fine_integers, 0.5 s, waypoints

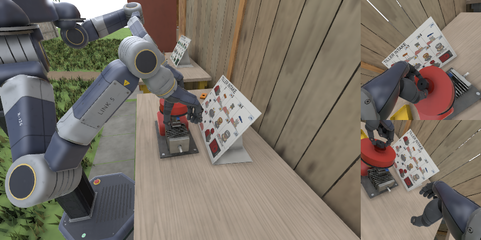R 467 -289 324, 0 0 -100, 91 42 0, 68, tips 15 5 124, 21 88 125, 4 88 125, -13 89 121, -28 91 109. L 505 11 279, -1 -1 -100, -99 13 1, 17, tips 14 -24 124, 16 -69 125, 6 -43 68, -10 -40 61, -21 -40 55. Base. Camera 380 -688 606, 18 81 -56, 98 -21 1
46667,-28941,32427,-16833,-26492,27,6778,1487,532,12449,2090,8794,12527,401,8826,12507,-1253,8900,12130,-2777,9066,10869,50504,1077,27928,20608,-23592,-5,1709,1441,-2393,12398,1577,-6880,12483,595,-4324,6841,-998,-4001,6113,-2085,-3976,5514,0,0,0

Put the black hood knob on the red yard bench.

46647,-29058,32394,-16832,-26490,17,6778,1494,508,12422,2088,8748,12522,403,8816,12488,-1257,8881,12130,-2775,9086,10910,50573,960,27977,30331,-8218,-13,157,1770,-3688,12098,1624,-5742,12272,669,-4428,6351,-995,-4102,5740,-2098,-3999,5248,22,4,1
